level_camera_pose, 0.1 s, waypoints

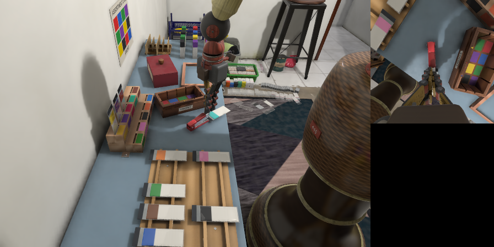R 86 500 667, 1 100 0, -64 1 77, 0. Camera 553, 0 65 76, 100 0 0
R521625417501600500436501577000

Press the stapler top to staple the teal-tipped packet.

R523631417
